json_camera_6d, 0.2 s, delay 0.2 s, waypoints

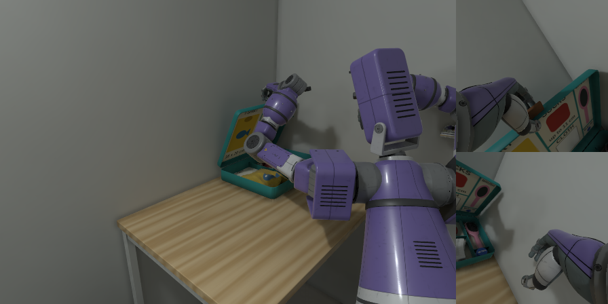R 559 -125 1199, 8 83 55, 21 -55 81, 41, tips 15 19 124, 21 75 126, 4 75 125, -13 76 122. L 202 -234 1349, -19 59 79, 39 78 -49, 30, tips 15 -26 124, 21 -71 125, 4 -71 125, -13 -74 122. Base. Camera 581, -2 -94 -33
{"right": {"position": [0.559, -0.125, 1.199], "rotation": [-0.975, -0.052, 0.218, 0.210, -0.553, 0.806], "gripper": 0.041, "thumb": [0.015, 0.019, 0.124], "index": [0.021, 0.075, 0.126], "middle": [0.004, 0.075, 0.125], "ring": [-0.013, 0.076, 0.122]}, "left": {"position": [0.202, -0.234, 1.349], "rotation": [0.902, -0.213, 0.376, 0.389, 0.780, -0.491], "gripper": 0.030, "thumb": [0.015, -0.026, 0.124], "index": [0.021, -0.071, 0.125], "middle": [0.004, -0.071, 0.125], "ring": [-0.013, -0.074, 0.122]}, "base": [0.000, 0.000, 0.000]}

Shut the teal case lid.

{"right": {"position": [0.559, -0.125, 1.199], "rotation": [-0.975, -0.052, 0.218, 0.210, -0.554, 0.806], "gripper": 0.042, "thumb": [0.015, 0.019, 0.124], "index": [0.021, 0.075, 0.126], "middle": [0.004, 0.075, 0.125], "ring": [-0.013, 0.075, 0.121]}, "left": {"position": [0.225, -0.212, 1.329], "rotation": [0.942, -0.181, 0.283, 0.308, 0.800, -0.514], "gripper": 0.035, "thumb": [0.015, -0.021, 0.125], "index": [0.021, -0.072, 0.126], "middle": [0.004, -0.071, 0.125], "ring": [-0.013, -0.072, 0.122]}, "base": [0.000, 0.000, 0.000]}
